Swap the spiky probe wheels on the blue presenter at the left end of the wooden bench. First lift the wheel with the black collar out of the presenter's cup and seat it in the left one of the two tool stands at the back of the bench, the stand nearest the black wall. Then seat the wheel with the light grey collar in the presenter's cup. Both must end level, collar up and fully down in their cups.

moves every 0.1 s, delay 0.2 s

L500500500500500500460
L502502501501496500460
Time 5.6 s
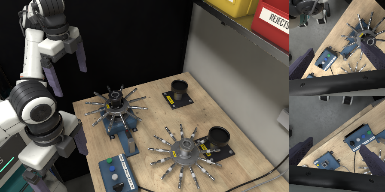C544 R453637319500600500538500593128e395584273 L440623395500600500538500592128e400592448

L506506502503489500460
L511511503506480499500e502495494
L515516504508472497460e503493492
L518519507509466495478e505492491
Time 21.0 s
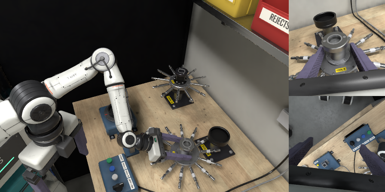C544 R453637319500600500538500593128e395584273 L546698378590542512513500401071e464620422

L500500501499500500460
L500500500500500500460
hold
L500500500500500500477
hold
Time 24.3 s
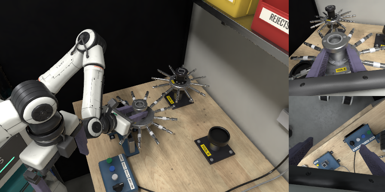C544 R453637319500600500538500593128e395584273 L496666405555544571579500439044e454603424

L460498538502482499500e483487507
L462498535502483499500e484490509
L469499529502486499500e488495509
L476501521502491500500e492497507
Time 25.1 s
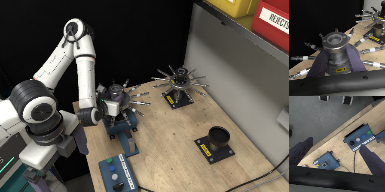C544 R453637319500600500538500593128e395584273 L471671430523544587597500474044e443597431

hold
hold
hold
hold
hold
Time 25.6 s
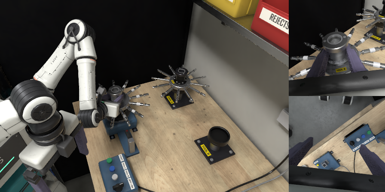C544 R453637319500600500538500593128e395584273 L471672431523543587597500474044e444597430

L498495499502500499500
hold
L499495498
hold
hold
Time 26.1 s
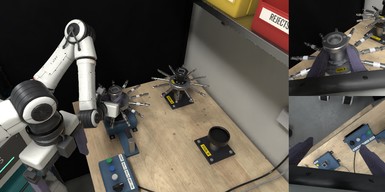C544 R453637319500600500538500593128e395584273 L470672430523543587597500474044e445597430

L498502499502500500500
L498508499
L499509499
L499507498
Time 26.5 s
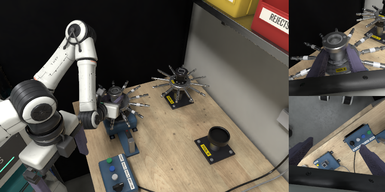C544 R453637319500600500538500593128e395584273 L470674430523543587597500474044e445597429

L498506498
L498506499
L499502499
L499500499
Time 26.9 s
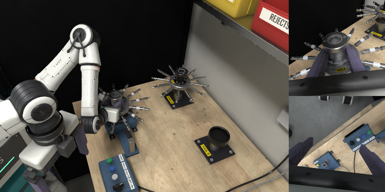C544 R453637319500600500538500593128e395584273 L470679430524542588597500474044e450600426

hold
hold
L499502500499500500527
L500501500
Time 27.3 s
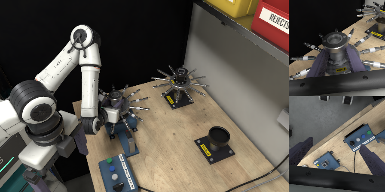C544 R453637319500600500538500593128e395584273 L470679430524542588597500474044e450600426

hold
hold
hold
L499499499
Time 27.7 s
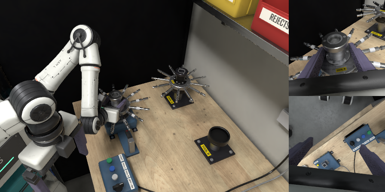C544 R453637319500600500538500593128e395584273 L470679430524542587597500474071e450600426

L498497494
L497493489
L497485488
L497478489
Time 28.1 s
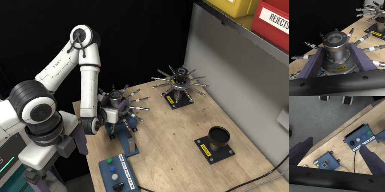C544 R453637319500600500538500593128e395584273 L470678428524543587597500474071e450599425

L497471492496500501500
L498464493492500503500e464483523
L498461494490500503500e458483523
L498459493490500503500e458485518
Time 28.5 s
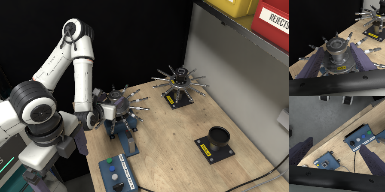C544 R453637319500600500538500593128e395584273 L468667424523547585596500474071e444594426

L498463494491499503500e464487512
L499469495492499502500e475493509
L500477496495500501500
L500485497497500501500
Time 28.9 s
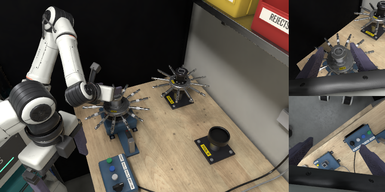C544 R453637319500600500538500593128e395584273 L467650421520561577597500474071e427588435

L500492499
L500497500500500500500
hold
hold
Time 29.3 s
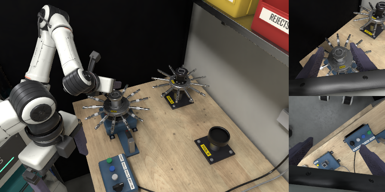C544 R453637319500600500538500593128e395584273 L467645420520564574597501474071e422587437

hold
hold
L501501500
L501502500
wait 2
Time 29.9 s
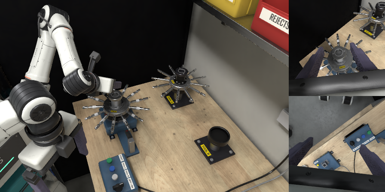C544 R453637319500600500538500593128e395584273 L468645420520564574597500474071e422587437

hold
hold
hold
hold
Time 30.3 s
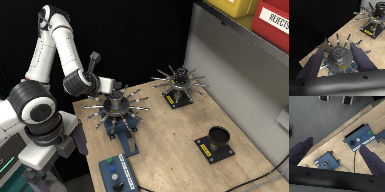C544 R453637319500600500538500593128e395584273 L468645420520564574597500474071e422587437

hold
hold
hold
hold
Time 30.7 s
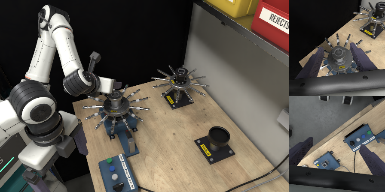C544 R453637319500600500538500593128e395584273 L468645420520564574597500474071e422587436

done
